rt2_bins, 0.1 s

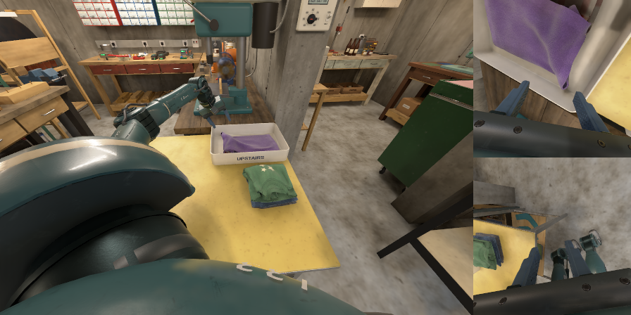R 341 -211 1018, 23 29 -93, -35 -87 -36, 42. L 540 610 951, 44 -7 -90, -73 56 -40, 73. Base. Head 45 41. Camera 89 59 1340, 54 53 -66, 70 -71 0

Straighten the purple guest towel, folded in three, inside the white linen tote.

0 128 128 128 128 128 128 158 132 120 130 128 135 141 93 128 128 128 128 128
